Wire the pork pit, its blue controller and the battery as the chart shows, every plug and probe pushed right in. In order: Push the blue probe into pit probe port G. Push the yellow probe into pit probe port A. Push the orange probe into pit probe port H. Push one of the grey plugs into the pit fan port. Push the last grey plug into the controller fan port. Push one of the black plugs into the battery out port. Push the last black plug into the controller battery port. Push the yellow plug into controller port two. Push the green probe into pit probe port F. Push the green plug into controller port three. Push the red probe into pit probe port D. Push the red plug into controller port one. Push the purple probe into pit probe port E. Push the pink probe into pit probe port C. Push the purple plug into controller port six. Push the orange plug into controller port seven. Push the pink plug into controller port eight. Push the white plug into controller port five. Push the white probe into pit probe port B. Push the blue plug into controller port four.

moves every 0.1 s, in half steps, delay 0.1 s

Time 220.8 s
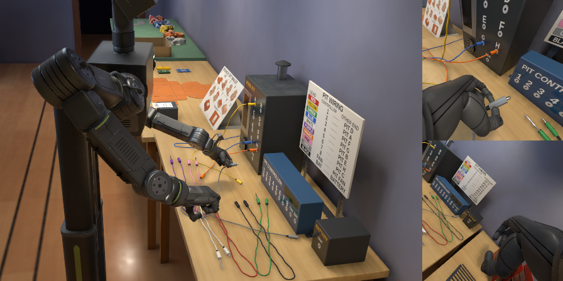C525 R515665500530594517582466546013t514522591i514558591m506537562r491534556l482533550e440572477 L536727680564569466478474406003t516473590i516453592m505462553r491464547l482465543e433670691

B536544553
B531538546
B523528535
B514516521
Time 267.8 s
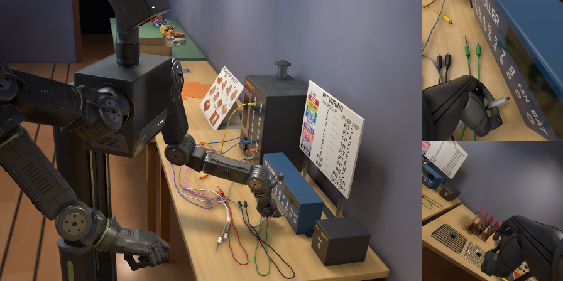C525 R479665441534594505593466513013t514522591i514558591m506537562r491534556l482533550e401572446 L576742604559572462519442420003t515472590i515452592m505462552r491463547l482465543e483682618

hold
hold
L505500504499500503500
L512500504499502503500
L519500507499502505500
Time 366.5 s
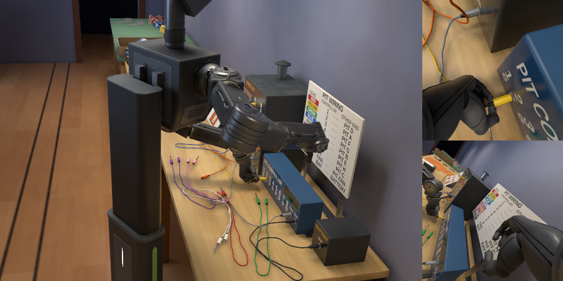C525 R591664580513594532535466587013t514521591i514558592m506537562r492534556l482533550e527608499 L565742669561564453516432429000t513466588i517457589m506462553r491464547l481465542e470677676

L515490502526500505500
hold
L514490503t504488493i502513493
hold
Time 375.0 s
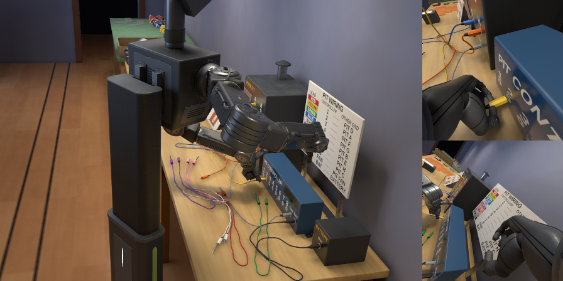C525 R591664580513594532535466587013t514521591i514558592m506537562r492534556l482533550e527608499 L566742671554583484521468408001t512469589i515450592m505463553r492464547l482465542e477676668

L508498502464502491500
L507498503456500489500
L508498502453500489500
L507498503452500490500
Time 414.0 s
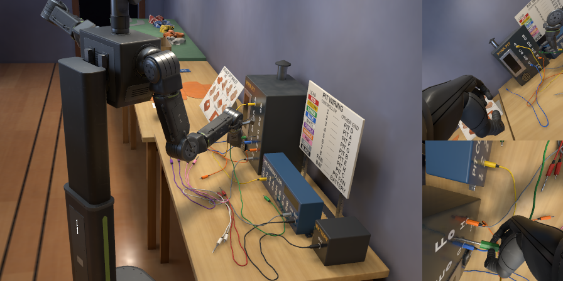C525 R546710709528532590493595469002t512527590i515547592m506538552r491536547l482535543e485682622 L439662766533594508408534479013t514478590i514442592m505463562r492466555l482467550e341591746

hold
hold
hold
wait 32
R501498497499498503500e516498495
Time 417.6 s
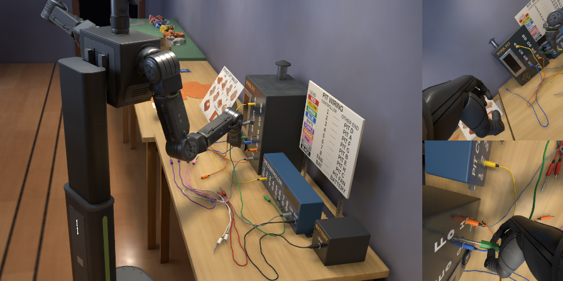C525 R546710709528532590493595469002t512527590i515547593m506538552r491536547l482535543e485682622 L440662766533594508408534479013t514478590i514442592m505463562r492466555l482467550e341591746

R503498498500496507500e526494493
R506500499497494511500e536490494
R507500500498494513500e538488498
R509500499497496511500
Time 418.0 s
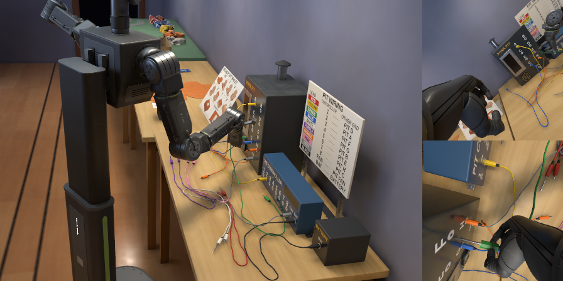C525 R546710709525534591489594468002t512527590i515547593m506538552r491536547l482535543e489681621 L440662766533594508408534479013t514478590i514442592m505463562r492466555l482467550e341591746

R509500499
R509498499
R506498499
R506498499i502490494
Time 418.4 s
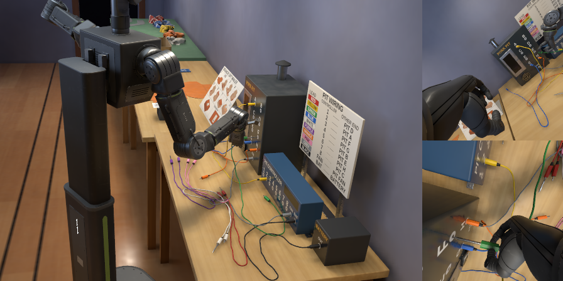C525 R547710709523536591487593467002t512527590i515547593m506538552r491536547l482535543e492680621 L439662766533594508408534479013t514478590i514442592m505463562r492466555l482467550e341591746

Rt504512495i502488493
Rt504514494i503487492
Rt504515492i502486490
Rt505517491i503484489
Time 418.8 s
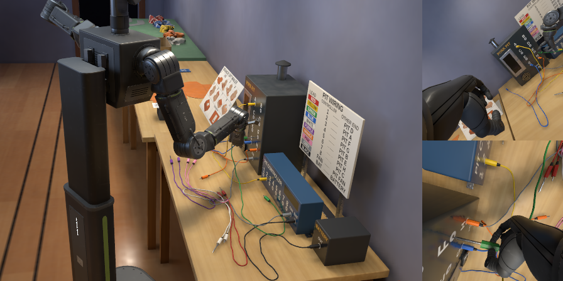C525 R547710709523536591487593467002t512528590i516547592m506538552r491536547l482535543e492680622 L439662766533594508408534479013t514478590i514442592m505463562r492466555l482467550e341591747

Rt505518491i504483488
R501498497
R498498497
R492500495
R490500495
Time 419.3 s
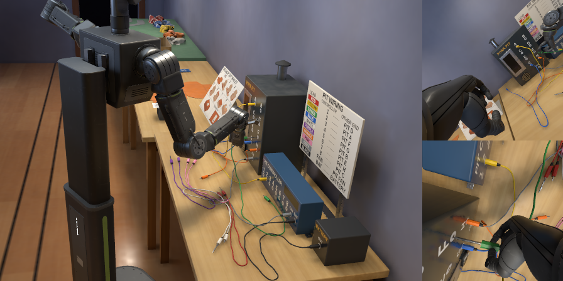C525 R547710709523536591487593467001t512528590i515547592m506538552r491536547l482535543e492680621 L440663766533594508408534479013t514478590i514442592m505463562r492466555l482467550e341591747

R487500494t505514494i503487492
Rt504509496i502491495
hold
hold
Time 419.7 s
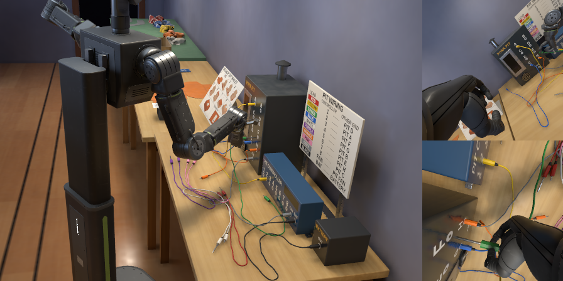C525 R546710709523536591487593467002t513528590i517547593m506538552r491536547l482535543e491681621 L440662766533594508408534479013t514478590i514442592m505463562r492466555l482467550e341591746

hold
hold
R502498499500500504500e513496499
R504496500500500507500e523492500
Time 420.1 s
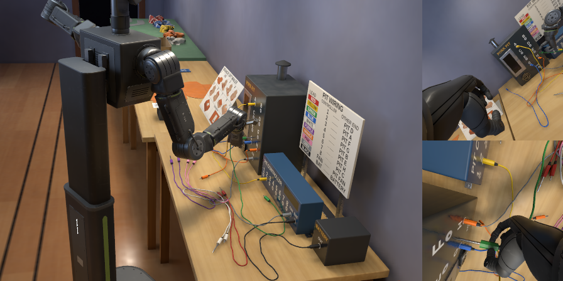C525 R546710709523536591487593467002t513528590i518547593m506538552r491536547l482535543e491681621 L440663766533594508408534479013t514478590i514442592m505463562r492466555l482467550e341591746

R508496502499500510500e529490498
R510498501
R510498501
R509498499
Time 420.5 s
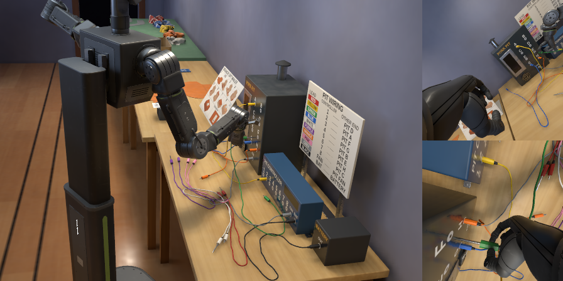C525 R547710710521537590482592466002t513528590i518547593m506538552r491536547l482535543e495679621 L440662766533594508408534479013t514478590i514442592m505463562r492466555l482467550e341591746

Rt503510496i500490494e512494500
Rt503512495i500488493
Rt503514494i501487492
Rt504515492i503485490
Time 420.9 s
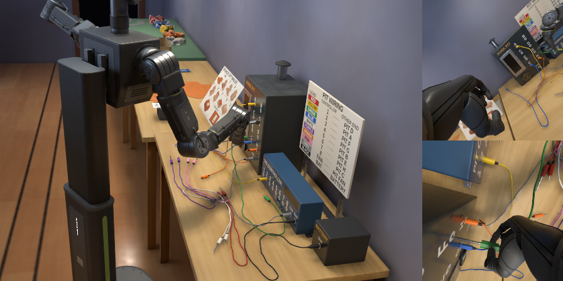C525 R547710710521537590482592466002t512528590i516547593m506538552r491536547l482535543e496679620 L439662766533594508408534479013t514478590i514442592m505463562r492466555l482467550e341591747

R503500498t505516491i503484489
Rt505518491i503483488
Ri504483488
R501500497
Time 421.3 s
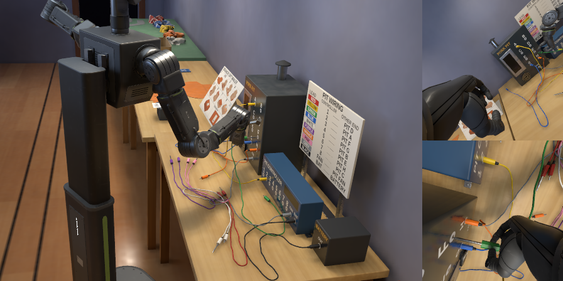C525 R547710710521537590482592466001t511529590i516547592m506538552r491536547l482535543e496679620 L439662766533594508408534479013t514478590i514442592m505463562r492466555l482467550e341591747

R496500498t506517490
R492498495
R488498496t505516492i503484490
R487498494t504511495i502489493
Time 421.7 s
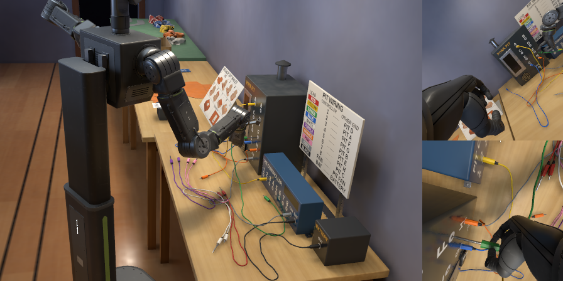C525 R547710710521537590482592466001t512528590i516547592m506538552r491536547l482535543e495679620 L440663766533594507408534479013t514478590i514442592m505463562r492466555l482467550e341591746

Rt504509497i502491495
Rt504509496
hold
hold
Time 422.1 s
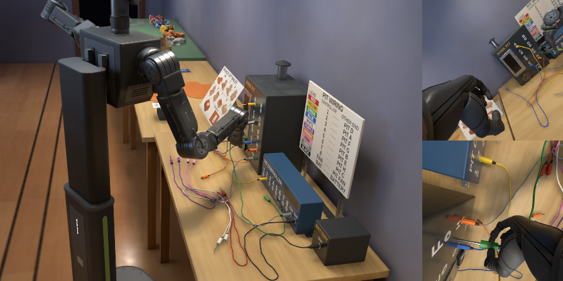C525 R545710709521537590482592466002t513528591i519547593m506538552r491536547l482535543e494679619 L440662766533594508408534479013t514478590i514442592m505463562r492466555l482467550e341591746

R501498497499502503500
R500498496499504503500
R499496494498506504500
R496496493498506504500
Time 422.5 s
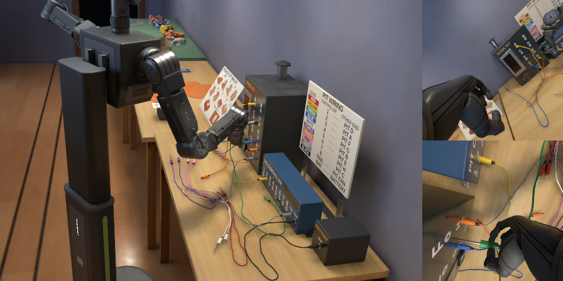C525 R545710709522538590481592466002t513528591i519547593m506538552r491536547l482535543e494680620 L440662766533594508408534479013t514478590i514442592m505463562r492466555l482467550e341591746

hold
hold
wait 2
R503498498
R505498497
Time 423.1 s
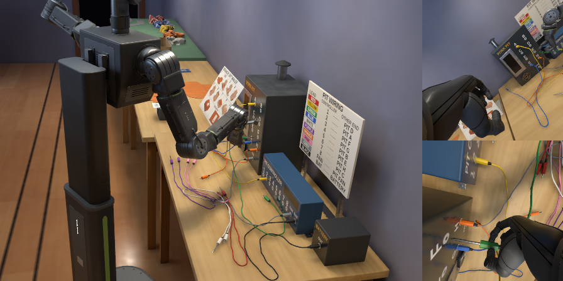C525 R545710709523539589479591465002t513528591i519547593m506538552r491536547l482535543e494680620 L440662766533594508408534479013t514478590i514442592m505463562r492466555l482467550e341591746

R508498498
R509498499
R509498499
R509498499
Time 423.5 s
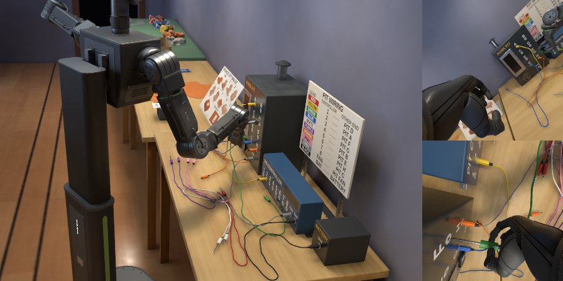C525 R546710709523539589479591466002t513528591i519547593m506538552r491536547l482535543e495679620 L440662766533594508408534479013t514478590i514442592m505463562r492466555l482467550e341591746

R508498498
R508498498
Rt503511495i499489493
R506500499t503512494i499488492
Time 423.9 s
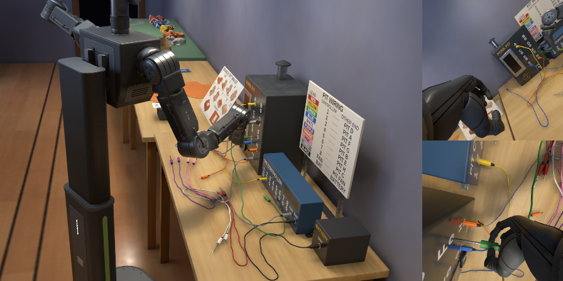C525 R547709709523539589479591465002t512528590i519547593m506538552r491536547l482535543e495679621 L439662766533594508408534479013t514478590i514442592m505463562r492466555l482467550e341591746

Rt504514493i501486491
Rt505516492i503485490
Rt506517491i504484489
Rt506518490i504483488
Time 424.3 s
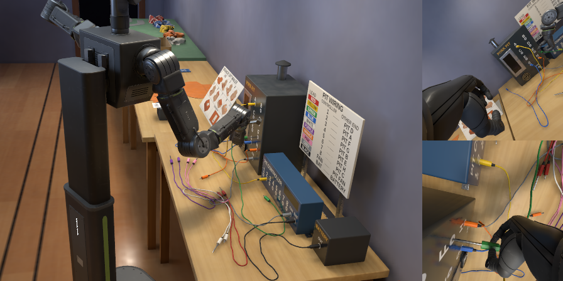C525 R548710709523539589479591465001t511528590i516547592m506538552r491536547l482535543e496679621 L439663766533594508408534479013t514478590i514442592m505463562r492466555l482467550e341591747

R501498497
R496498498
R491498496
R488498496t505516492i503485490
R487500494t504511495i502489493
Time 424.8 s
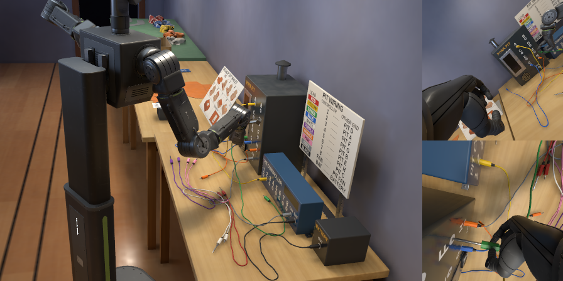C525 R547710709523539589479591466001t511528590i515547592m506538552r491536547l482535543e495679620 L440663766533594507408534479013t514478590i514442592m505463562r492466555l482467550e341591746

Rt504509496i501491495
R495498496502498499500i501491495
R499498498
hold
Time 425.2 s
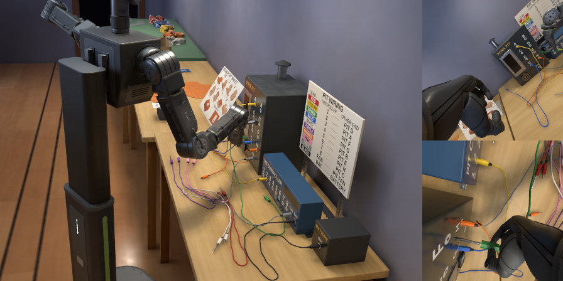C525 R546710708523539589479592466002t512528590i516547593m506538552r491536547l482535543e494680620 L439662766533594508408534479013t514478590i514442592m505463562r492466555l482467550e341591746

hold
R502500499
R502500499500498500500
R505502501500496500500
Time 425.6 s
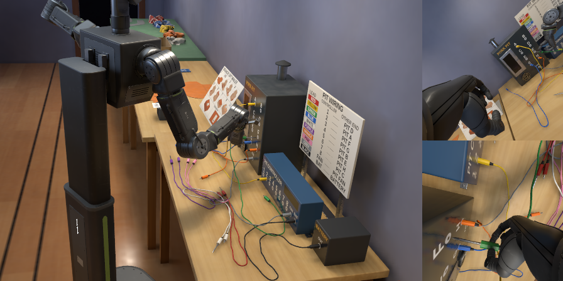C525 R546710709523538590480592466002t512528590i517547593m506538552r491536547l482535543e494679620 L440662766533594508408534479013t514478590i514442592m505463562r492466555l482467550e341591746

R507504500500494500500
R510504501
R509502499500496500500
R507500500
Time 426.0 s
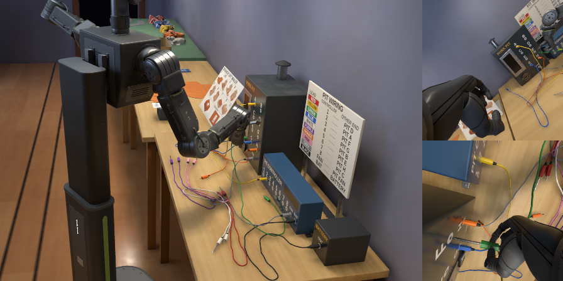C525 R547710709520538590480592465002t512528590i517547593m506538552r491536547l482535543e496679621 L440662766533594508408534479013t514478590i514442592m505463562r492466555l482467550e341591746

R506498499
Rt504511495i501489493
Rt504513494i501487492
Rt504514493i502486491
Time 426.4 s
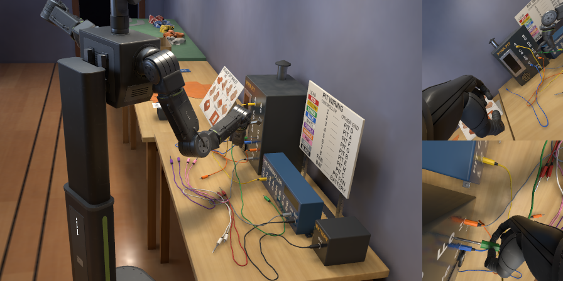C525 R547710709519539590481592465002t512528590i516547593m506538552r491536547l482535543e496679621 L439662766533594508408534479013t514478590i514442592m505463562r492466555l482467550e341591746

R504500500t505516492i503485489
Rt505517491i503483488
Rt505518491
R502498499
